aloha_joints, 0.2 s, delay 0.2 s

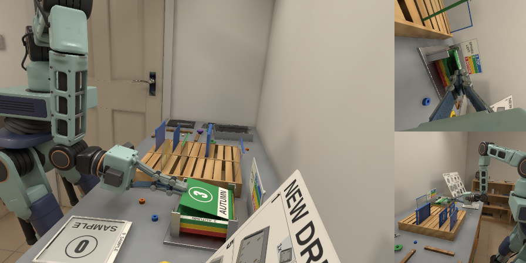R joints 44 68 -4 118 134 85 -92, 537 -250 880, 98 1 -20, 20 1 98, 0. Torso joints 410. Base. Camera 628 -742 1178, -11 95 -29, 99 14 7
[0.763, 1.189, -0.064, 2.058, 2.343, 1.483, -1.608, 0.00, 0.410, 0.000, 0.000, 0.000]

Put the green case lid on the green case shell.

[0.759, 1.191, -0.064, 2.054, 2.348, 1.474, -1.608, 0.10, 0.410, 0.000, 0.000, 0.000]
